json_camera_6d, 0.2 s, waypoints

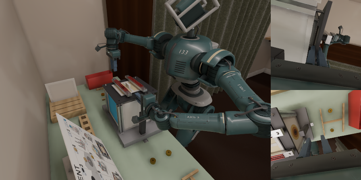R -135 -138 959, -1 84 54, -48 -48 73, 30. L 10 31 745, -46 -40 79, -4 -88 -47, 8. Base. Camera 626, 0 -84 -54
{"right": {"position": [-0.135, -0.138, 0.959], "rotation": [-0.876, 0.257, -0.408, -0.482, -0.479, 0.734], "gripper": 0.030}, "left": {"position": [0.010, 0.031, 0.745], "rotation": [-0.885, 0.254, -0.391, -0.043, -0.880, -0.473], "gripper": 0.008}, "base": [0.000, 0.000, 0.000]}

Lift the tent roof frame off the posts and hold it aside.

{"right": {"position": [-0.135, -0.138, 0.959], "rotation": [-0.876, 0.256, -0.408, -0.482, -0.478, 0.734], "gripper": 0.030}, "left": {"position": [0.012, 0.028, 0.736], "rotation": [-0.885, 0.253, -0.392, -0.033, -0.872, -0.488], "gripper": 0.000}, "base": [0.000, 0.000, 0.000]}
